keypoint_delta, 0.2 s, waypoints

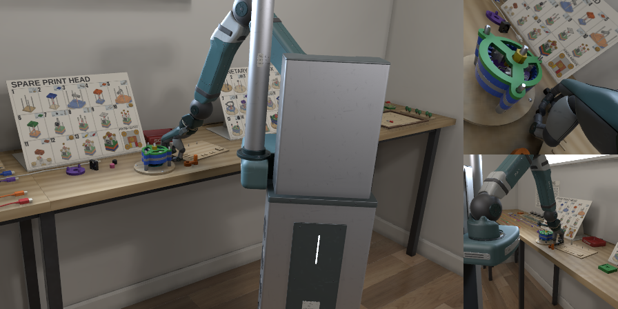R -186 562 1514, 0 100 0, -84 0 55, 4, tips 18 32 107, 19 58 108, 6 44 67. Base. Camera 558, 1 33 94, 100 -4 0

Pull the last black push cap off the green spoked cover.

R500500500496500503504501498t500502499i500498499m500500499 B500500500
